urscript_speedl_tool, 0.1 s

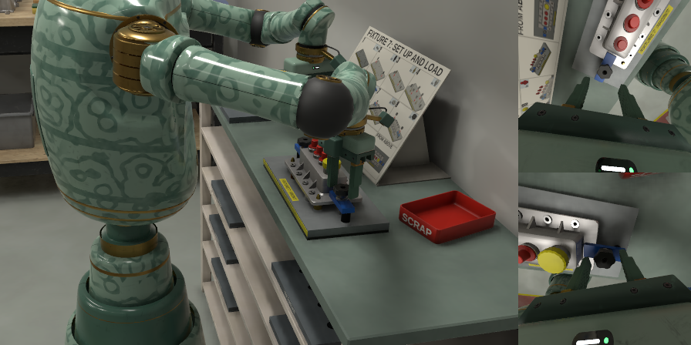R 183 606 1255, 0 100 0, 58 0 -81, 52. L 123 537 1506, -1 100 0, -89 -1 -45, 53. Base. Camera 691, 1 42 91, 100 -3 0

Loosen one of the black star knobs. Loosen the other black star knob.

speedl(in_tool([0.001, 0.003, 0.026, -0.02, -0.04, -0.03]), a=5) # right
rq_move(135) # right
speedl(in_tool([0.001, 0.002, 0.044, 0.01, -0.03, 1.64]), a=5) # left
rq_move(133) # left
set_base([0.000, 0.000, 0.00])
